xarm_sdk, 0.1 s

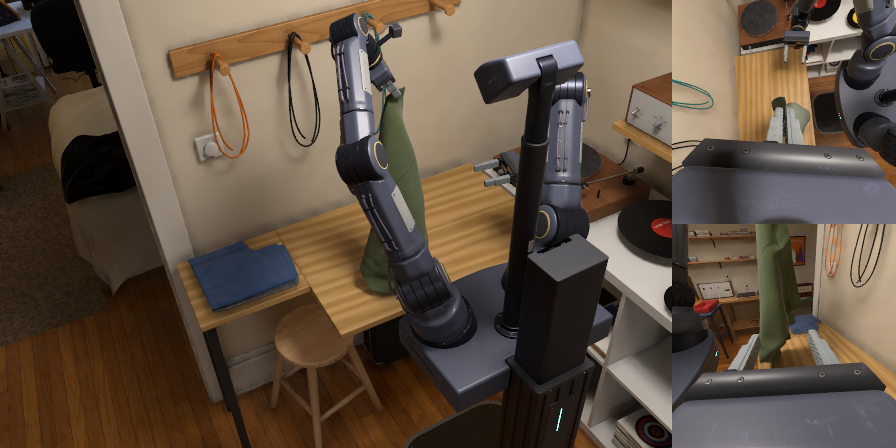R 386 -213 1099, 26 97 -5, 97 -26 2, 68. L 416 55 1436, 6 -54 -84, -96 20 -19, 4. Base. Camera -845 779 2173, 73 -30 -62, -45 -89 -9
right.set_servo_cartesian([385.5, -212.8, 1099.5, 162.4, -86.9, 92.7])
right.set_gripper_position(528)
left.set_servo_cartesian([416.4, 55.5, 1435.8, -167.1, -30.7, -108.3])
left.set_gripper_position(29)
base.move(0.0, 0.0, 0.0)

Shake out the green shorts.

right.set_servo_cartesian([385.6, -212.9, 1099.4, 162.5, -86.9, 92.6])
left.set_servo_cartesian([416.4, 55.5, 1436.6, -167.0, -30.7, -108.3])
left.set_gripper_position(46)
base.move(0.2, 0.0, 0.0)
